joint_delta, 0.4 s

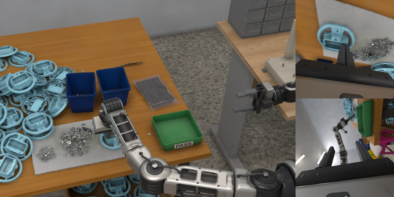R joints 74 31 -85 85 -8 36 -8, 489 73 134, 0 100 0, 0 0 -100, 60. L joints 83 67 -78 61 87 -72 -6, 545 540 45, 38 0 -93, 0 100 0, 1. Torso joints 219. Camera -650 806 1304, 71 -24 -66, -30 -95 3

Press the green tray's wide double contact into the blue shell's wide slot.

L546378483309476373435499
